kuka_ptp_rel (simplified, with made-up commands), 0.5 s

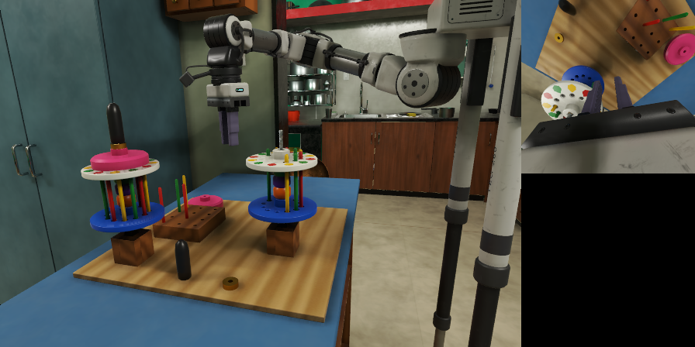R joints 35 106 -83 111 -72 90 26, 655 176 1060, 0 0 -100, 78 -62 0, 24. Torso joints 686. Base. Camera 351 862 1172, 31 -92 -25, -95 -31 -4

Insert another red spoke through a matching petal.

PTP_REL {A1 -9.04, A2 -4.77, A3 -6.70, A4 -21.94, A5 -5.81, A6 0.13, A7 -22.61}
